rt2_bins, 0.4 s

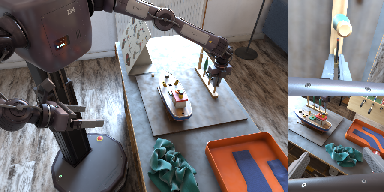R 407 -178 402, 34 79 -52, 94 -21 28, 110. L 566 548 92, 2 -3 -100, 66 75 0, 7. Base. Camera 827 -464 945, -43 58 -69, 81 59 -1

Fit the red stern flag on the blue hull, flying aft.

0 128 128 128 128 128 128 0 128 129 153 128 128 128 255 128 128 128
